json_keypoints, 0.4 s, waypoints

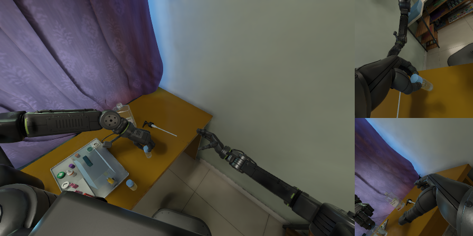R 469 -2 873, -20 98 3, 98 19 9, 81, tips 13 -10 103, 17 89 104, 3 89 105, -10 90 102, -23 86 86. L 355 223 883, 0 -4 -100, -13 99 -4, 16, tips 13 -26 104, 20 -55 105, 5 -54 105, -8 -36 47, -18 -35 43. Base. Head 14 49. Camera 129 21 1397, 64 16 -75, 25 -97 0
{"right": {"points": [493.2, -119.1, 869.0, 420.3, -11.4, 867.8, 518.5, 8.2, 877.2], "thumb": [12.7, -10.1, 103.3], "index": [17.5, 89.4, 104.1], "middle": [3.3, 89.4, 105.4], "ring": [-10.1, 89.5, 102.2], "little": [-23.2, 86.3, 86.2]}, "left": {"points": [354.5, 228.0, 1003.0, 352.5, 241.1, 882.3, 357.4, 205.1, 883.8], "thumb": [13.1, -25.6, 104.0], "index": [19.8, -54.5, 104.6], "middle": [5.0, -54.4, 105.0], "ring": [-8.5, -35.5, 47.5], "little": [-18.3, -35.1, 43.1]}, "base": [0.0, 0.0, 0.000], "head": [0.251, 0.849]}

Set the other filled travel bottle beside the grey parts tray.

{"right": {"points": [493.2, -119.2, 869.0, 420.6, -11.4, 867.8, 518.4, 8.1, 877.2], "thumb": [12.7, -10.5, 103.8], "index": [17.4, 89.6, 104.1], "middle": [3.4, 89.5, 105.3], "ring": [-10.1, 89.7, 102.2], "little": [-23.1, 85.7, 87.0]}, "left": {"points": [316.3, 280.7, 960.0, 312.8, 287.1, 839.7, 316.4, 265.9, 840.4], "thumb": [14.1, -41.4, 98.5], "index": [18.9, -47.2, 102.8], "middle": [4.8, -47.4, 102.0], "ring": [-8.5, -35.6, 47.2], "little": [-18.0, -35.2, 43.2]}, "base": [0.0, -0.1, 0.000], "head": [0.248, 0.848]}
